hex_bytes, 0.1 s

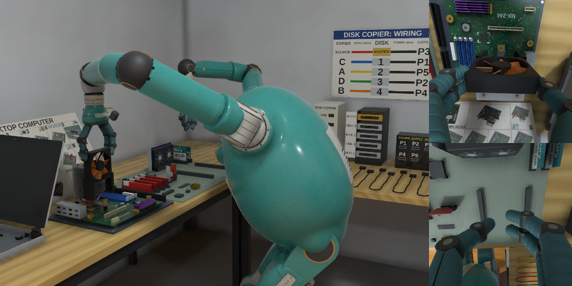R -111 313 1954, 0 100 1, 47 -1 88, 14, tips 0 -16 146, 12 15 146, -12 14 147. L -357 307 1432, 0 100 0, -49 0 -87, 86, tips 0 54 145, 12 -49 147, -12 -49 147. Base. Camera 500, 0 19 98, 100 1 0

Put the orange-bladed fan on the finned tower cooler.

800800800800800800E358008008008008008008008008007FF7FF8238008008006FF800800800800800800800800800800800800
